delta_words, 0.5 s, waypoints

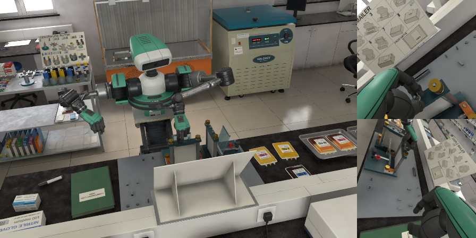R -449 873 1323, 0 100 0, 95 0 -31, 11, tips 15 29 124, 15 65 126, 7 44 74, -10 41 66, -21 40 60. L -34 968 1359, 0 100 -1, -20 1 98, 7, tips 15 -34 124, 24 -54 125, 7 -57 125, -10 -41 57, -22 -41 52. Base. Camera 1187, -2 52 85, 100 4 0

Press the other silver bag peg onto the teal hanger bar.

R right 0 open 1t500500500i500501500m500500499r500500500l500500500 L down 4 tipaway 0 open 15t500505500i499487499m500491500r500500503l501502504 B500500500
